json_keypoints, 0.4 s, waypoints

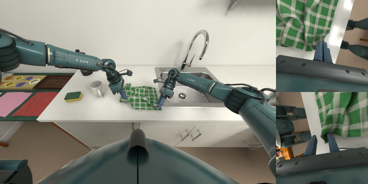R 455 -133 944, -50 40 -77, 83 -1 -55, 30. L 481 81 1000, -10 -30 -95, -100 1 10, 2. Base. Head 0 46. Camera 110 0 1421, 70 0 -72, 0 -100 0
{"right": {"points": [515.7, -180.8, 1036.5, 434.5, -132.6, 958.2, 476.1, -133.2, 930.7]}, "left": {"points": [492.3, 116.8, 1113.8, 470.1, 80.7, 1001.0, 491.6, 80.5, 998.9]}, "base": [0.0, 0.0, 0.000], "head": [-0.002, 0.799]}

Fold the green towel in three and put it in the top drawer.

{"right": {"points": [510.0, -198.6, 1063.6, 435.4, -152.6, 977.1, 485.2, -153.3, 951.8]}, "left": {"points": [492.6, 116.7, 1113.9, 470.2, 80.4, 1001.3, 491.9, 80.2, 999.1]}, "base": [0.4, -0.3, 0.000]}
